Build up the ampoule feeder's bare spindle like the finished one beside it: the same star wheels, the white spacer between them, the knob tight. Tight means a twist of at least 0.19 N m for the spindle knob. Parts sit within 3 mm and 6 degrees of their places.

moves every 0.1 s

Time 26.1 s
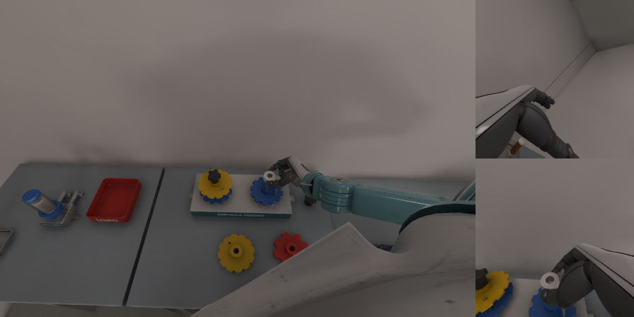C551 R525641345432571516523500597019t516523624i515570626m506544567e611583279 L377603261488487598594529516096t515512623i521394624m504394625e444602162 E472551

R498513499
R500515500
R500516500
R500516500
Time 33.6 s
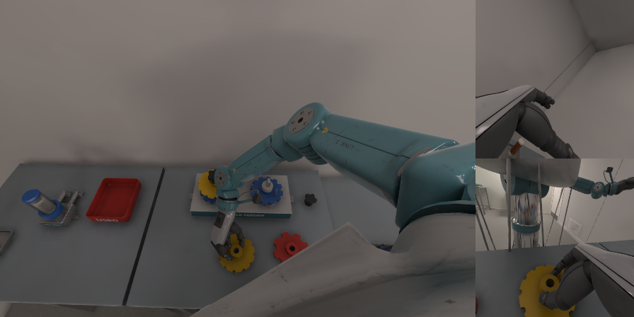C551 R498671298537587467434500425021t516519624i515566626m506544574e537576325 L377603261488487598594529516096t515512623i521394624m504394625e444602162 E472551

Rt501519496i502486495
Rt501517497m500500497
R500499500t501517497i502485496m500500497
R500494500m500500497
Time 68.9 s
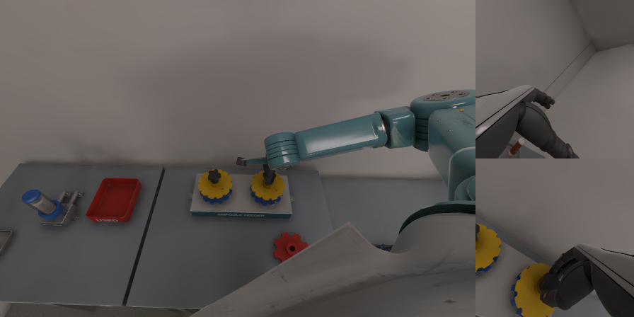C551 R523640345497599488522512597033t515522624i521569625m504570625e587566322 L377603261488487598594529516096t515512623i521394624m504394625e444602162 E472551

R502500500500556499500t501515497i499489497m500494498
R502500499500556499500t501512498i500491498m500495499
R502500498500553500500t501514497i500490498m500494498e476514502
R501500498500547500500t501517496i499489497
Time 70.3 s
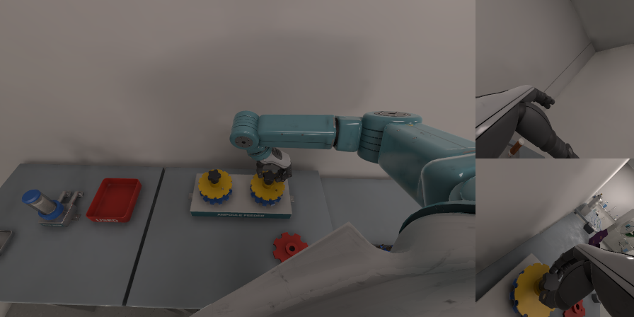C551 R524641345488599499599512504037t516519624i522571625m504571625e571577324 L377603261488487598594529516096t515512623i521394624m504394625e444602162 E472551

R499500500500486500500t500498500i500502500m500502500
R499500501500473501500t499498500i500502500m500503500
R499500501500458501500t499494500i499508500m500507500e517487502
R499500502500448500500t499496500i499508500m500507500
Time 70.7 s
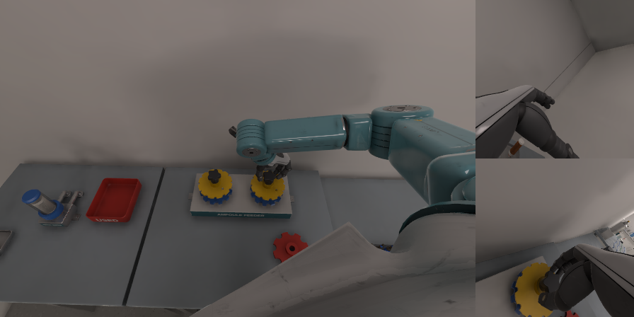C551 R524641345489599494587512548046t516515624i521576625m504576625e575573324 L377603261488487598594529516096t515512623i521394624m504394625e444602162 E472551

R499500501500444500500i500505500
R499499500500444500500
R499499500500444500500e531478494
R499500500500444500500
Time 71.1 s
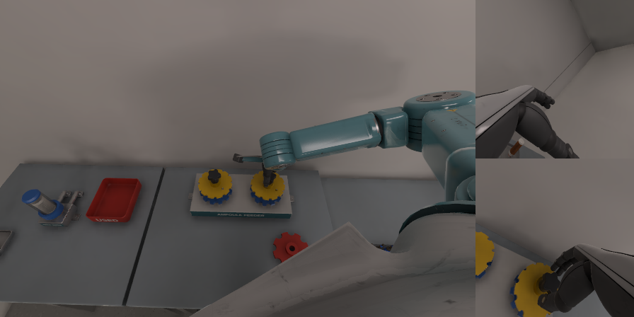C551 R524640345498599488523512597050t515514624i521579625m504579625e586566323 L377603261488487598594529516096t515512623i521394624m504394625e444602162 E472551

R499500499500444500500
R499500499500444501500
R499500499499444501500
R500500499499446500500e514481495
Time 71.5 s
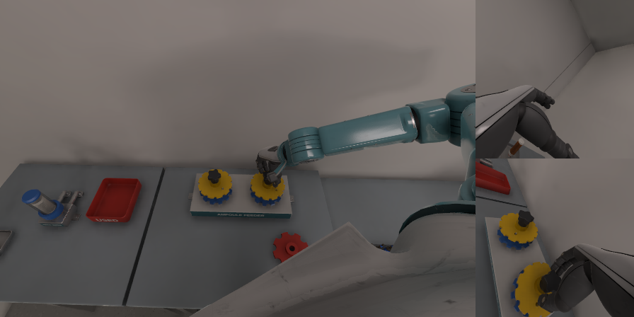C551 R523641344508599490444513582050t515514624i521579625m504579625e598558318 L377603261488487598594529516096t515512623i521394624m504394625e444602162 E472551

R500500500500453500500e505482501
R500500501500461501500
R499500500500464501500
R500500500500465500500
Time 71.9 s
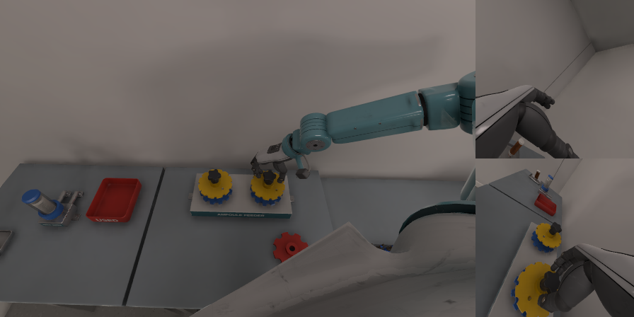C551 R524641344511599496408512537050t515514624i521579625m504579625e599552319 L377603261488487598594529516096t515512623i521394624m504394625e444602162 E472551

R500500500500466500500
R500500500500467500500
R500500499500465499500
R500499498500459500500e487510507
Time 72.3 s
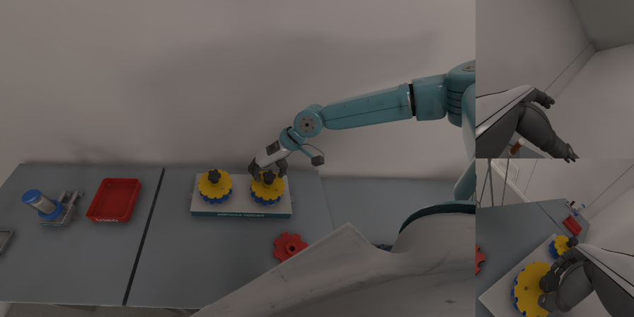C551 R524641345513599502402513487050t515514624i521579625m504579625e595550322 L377603261488487598594529516096t515512623i521394624m504394625e444602162 E472551

R501500498499454500500
R501500499499449500500
R500500499500445500500
R500500499500443500500
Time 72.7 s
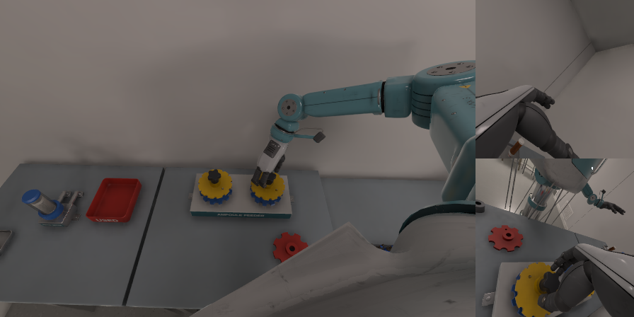C551 R524641344507599510438512423050t515514624i521579625m504579625e586555326 L377603261488487598594529516096t515512623i521394624m504394625e444602162 E472551

R501500500500443500500e466504514
R502500501500443500500
R502500501501444499500
R502500501501452499500e476499507
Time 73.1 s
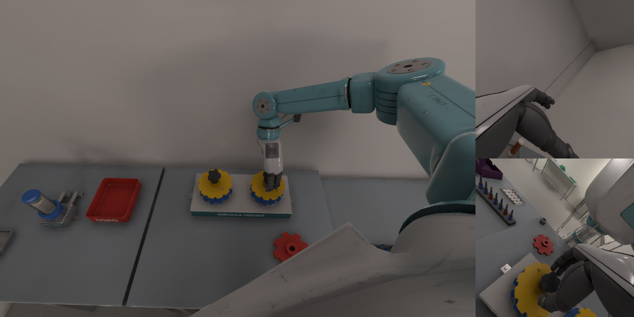C551 R524640344498599512514512402050t515514624i521579625m504579625e572557331 L377603261488487598594529516096t515512623i521394624m504394625e444602162 E472551

R501500501501463499500
R500500501500478500500
hold
hold
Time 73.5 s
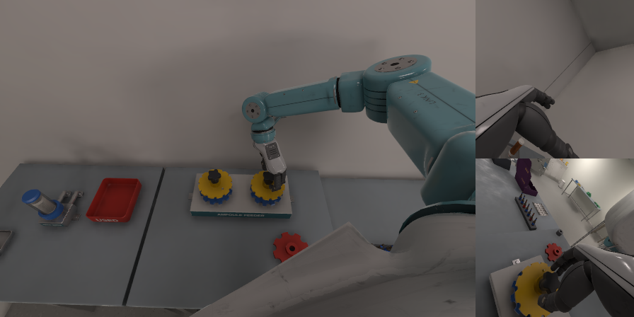C551 R524640345495599511540512409050t515514624i521579625m504579625e568557332 L377603261488487598594529516096t515512623i521394624m504394625e444602162 E472551

hold
R501500499500498500500t500506500i500495500m500495500
R501500499500495500500
R501500500500494500500t500506500i500495500m500495500
R500500500500495500500t500499500i500495500m500495500
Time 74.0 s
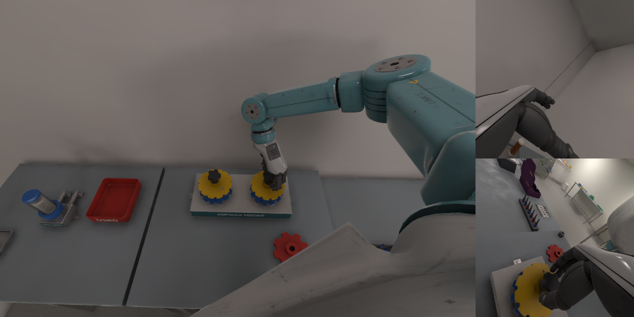C551 R524640345494599511544512411042t515518624i521575625m504575625e567557333 L377603261488487598594529516096t515512623i521394624m504394625e444602162 E472551

R500500500500497500500t500499500i500495500m500495500
Ri500495500m500495500
Ri500495500m500495500
R500500500501502500500i499500500m500498500
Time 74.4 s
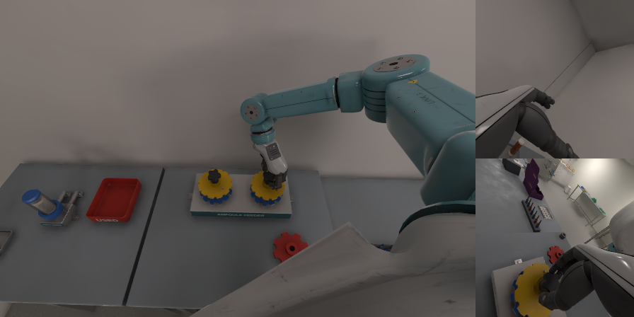C551 R524640345494599510548512413038t515517624i521570626m504570625e567557333 L377603261488487598594529516096t515512623i521394624m504394625e444602162 E472551

R499500500501507500500t500512498i499493498m500497499
R499500501500515500500t501523495i499486496m501494498
R499501500500528500500t503531491i500481494m501490496e509499498
R499500499500541500500t503529492
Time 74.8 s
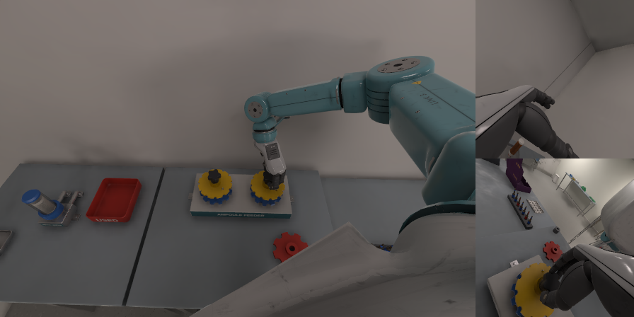C551 R524641345497599512526513404033t515520624i521569625m504569625e569557332 L377603261488487598594529516096t515512623i521394624m504394625e444602162 E472551

R499500499500550500500t503527493
R498500500500554501500t503521495i498486496m500492497e529499491
R498500500500556501500t503524494i498484496m500490497
R499500501500556500500t504527493i498483495
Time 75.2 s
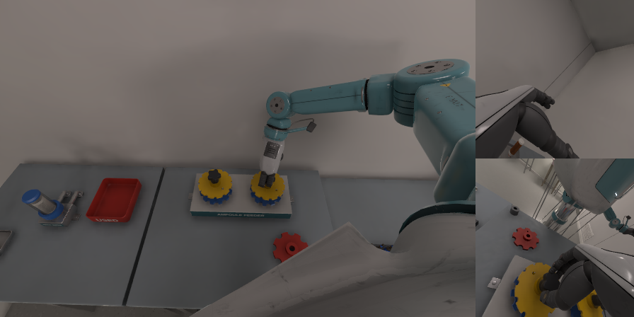C551 R524641344505599511461512409033t515520624i522568625m504569625e581556328 L377603261488487598594529516096t515512623i521394624m504394625e444602162 E472551

R499500502500556500500t504530491i499480494m500489496
R499500502501555500500e529490486
R500500502501549501500
R501500502501543501500
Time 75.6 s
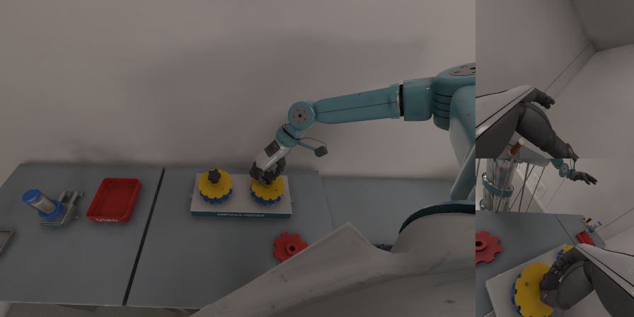C551 R524641344512599503404512473033t515521624i522568625m504569625e593553323 L377603261488487598594529516096t515512623i521394624m504394625e444602162 E472551

R501501502500539500500
R501501501500537500500
R501500501500535499500
R502501501500534499500
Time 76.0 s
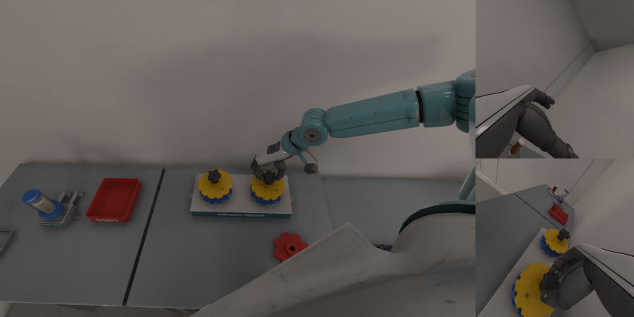C551 R523641344512599497403512522033t515521624i522568626m504569625e598552320 L377603261488487598594529516096t515512623i521394624m504394625e444602162 E472551

R502501501501536499500
R502500500501538499500
R502500501501541500500
R502501501500547499500
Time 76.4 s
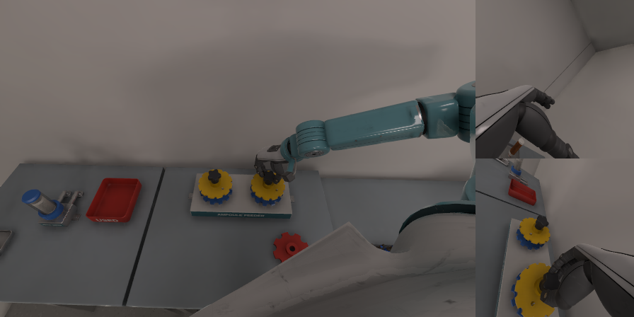C551 R523641345507599490433512574033t515521624i522569626m504569625e600556317 L377603261488487598594529516096t515512623i521394624m504394625e444602161 E472551

R502500501500553499500
R503500501501557499500e478519510
R503500500501557499500
R503500500500553499500
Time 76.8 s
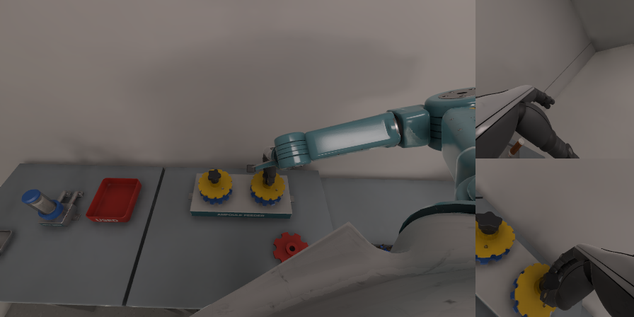C551 R523641345498599488507512599033t515521624i522569626m504569625e591564320 L377603261488487598594529516096t515512623i521394624m504394625e445602161 E472551

R502500499500547499500
R502500499500535499500t505526493i498481494
R502500499500525499500t506527492e485507504
R502500498499525499500t508529491i498480493m500488496
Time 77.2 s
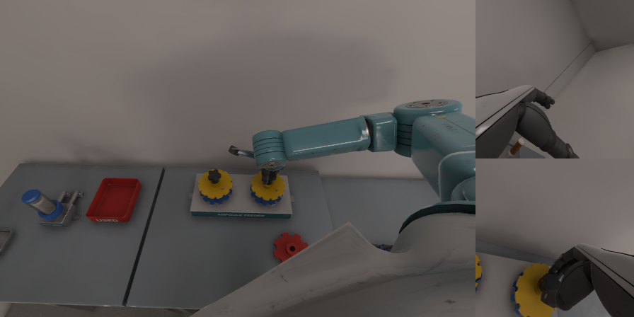C551 R524641345492599491557512581033t513521624i522568626m504569625e583570322 L377603261488487598594529516096t515512623i521394624m504394625e445602161 E472551

R502500498499528499500
R502500498499531500500
R502500497500529500500
R502500496500519499500
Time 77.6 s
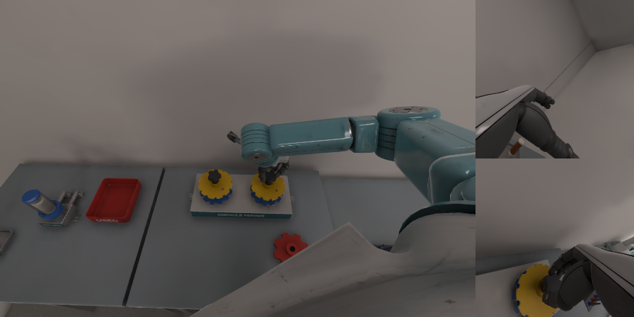C551 R524641346489599495585512551032t509522624i522566625m504570625e577574323 L377603261488487598594529516096t515512623i521394624m504394625e445602161 E472551

R502500496499508499500t514529491i498483494m500486495
hold
Rt517529491m500485495
R502500495499501500500t513522495i498487496m500489497
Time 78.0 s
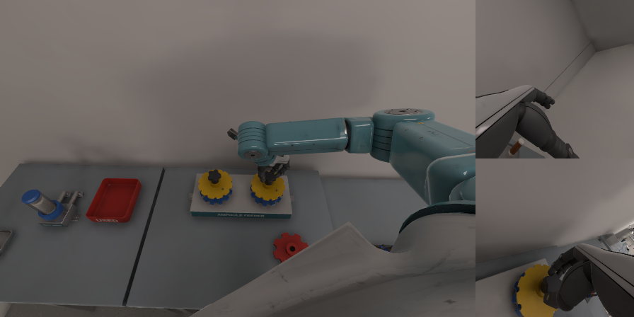C551 R524641346489599496588512547031t508522624i523565625m505571625e576575323 L377603261488487598594529516096t515512623i521394624m504394625e444602161 E472551

R502500495499497500500t505508499i499496499m500496499
R502500496499492500500t499500500i500501500m499500500e504495502
R502500496499490500500t499499500m500501500
R502499497499490499500t498498500i499501500m500502500
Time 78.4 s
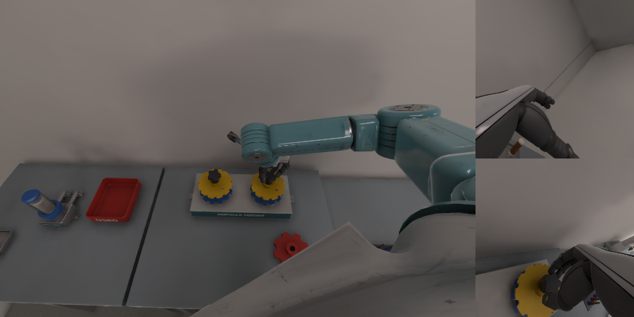C551 R524640345490599494582512556036t509519624i524569626m505572626e577573323 L377603261488487598594529516096t515512623i521394624m504394625e444602161 E472551

R501495498499493500500i499501500m500503500
R500490499499496500500t500496500i499506500m500505500
R500484498500494497500t504491500i499512500m500510500
R499480497501490494500t505491500i498515499m500509500
